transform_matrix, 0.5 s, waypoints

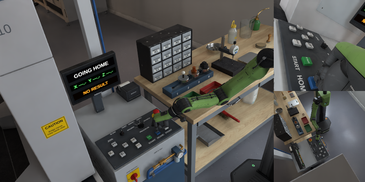R 619 -426 914, 25 -11 -96, 76 -60 27, 0, tips 21 45 80, 17 48 125, 6 44 74, -10 40 66. Camera 1161 380 1904, -40 -71 -58, -82 56 -12
matrix: 0.606 0.755 0.249 0.619 0.793 -0.598 -0.115 -0.426 0.062 0.267 -0.962 0.914; gripper: 0.000; thumb: 0.021 0.045 0.080; index: 0.017 0.048 0.125; middle: 0.006 0.044 0.074; ring: -0.010 0.040 0.066

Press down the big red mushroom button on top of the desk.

matrix: 0.698 0.679 0.228 0.589 0.716 -0.657 -0.236 -0.482 -0.011 0.327 -0.945 0.985; thumb: 0.022 0.045 0.080; index: 0.016 0.048 0.125
